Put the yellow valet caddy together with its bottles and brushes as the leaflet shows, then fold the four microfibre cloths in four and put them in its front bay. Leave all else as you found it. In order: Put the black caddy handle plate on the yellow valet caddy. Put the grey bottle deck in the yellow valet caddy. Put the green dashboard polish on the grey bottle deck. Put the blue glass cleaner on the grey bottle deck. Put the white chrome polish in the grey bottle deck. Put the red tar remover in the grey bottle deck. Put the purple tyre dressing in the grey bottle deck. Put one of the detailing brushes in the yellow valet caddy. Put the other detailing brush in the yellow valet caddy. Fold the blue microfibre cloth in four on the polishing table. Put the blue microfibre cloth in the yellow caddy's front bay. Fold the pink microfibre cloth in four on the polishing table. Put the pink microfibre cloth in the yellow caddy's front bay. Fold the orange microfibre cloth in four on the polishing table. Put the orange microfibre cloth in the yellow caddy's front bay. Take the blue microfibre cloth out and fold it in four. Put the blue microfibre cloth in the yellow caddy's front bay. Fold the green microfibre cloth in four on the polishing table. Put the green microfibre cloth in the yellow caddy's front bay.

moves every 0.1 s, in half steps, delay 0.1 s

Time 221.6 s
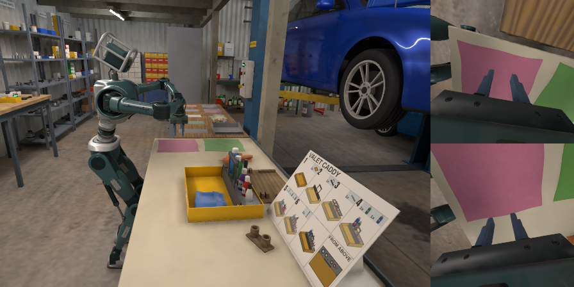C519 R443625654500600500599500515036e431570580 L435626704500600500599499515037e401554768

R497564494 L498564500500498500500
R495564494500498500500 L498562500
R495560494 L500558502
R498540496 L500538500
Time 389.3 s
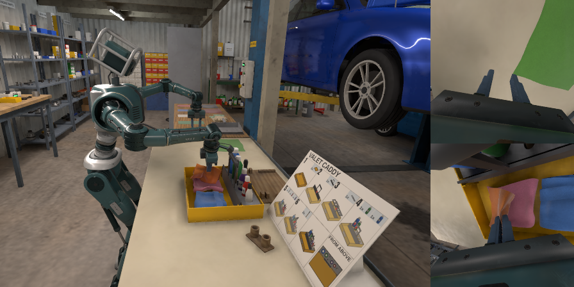C519 R493626527494592538516539409004e427574478 L470616665500600500599500516036e414551713

R503516486514500503500
R503518486514500501500
R503518486512500501500
R501518486512500503500
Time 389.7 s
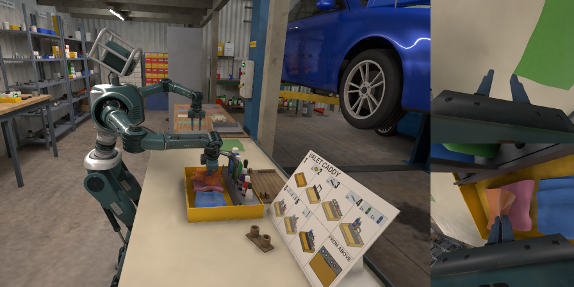C519 R494630524492588547515548413004e426575477 L470616665500600500599500516036e414551713

R503518490514500503500
R503520488514500503500
R503520488514500503500
R501520490514500503500
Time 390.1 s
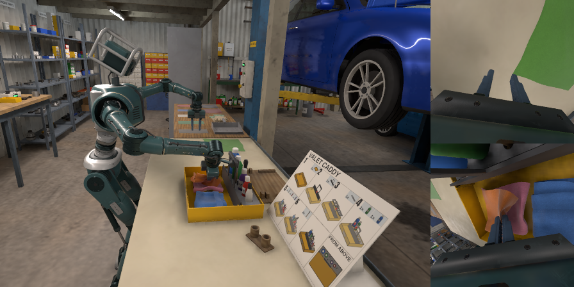C519 R494634521490583556514556419004e426578478 L470616665500600500599500516036e414551713

R501520490514500501500
R501518490512500501500e502506504
R501510494508500501500e504500504
hold
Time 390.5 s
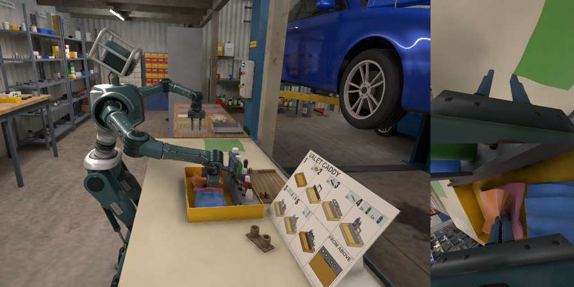C519 R494638519489577563513564424004e426580479 L470616665500600500599500516036e414551713

hold
hold
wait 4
R500500498506500501500
R501500494512500503500
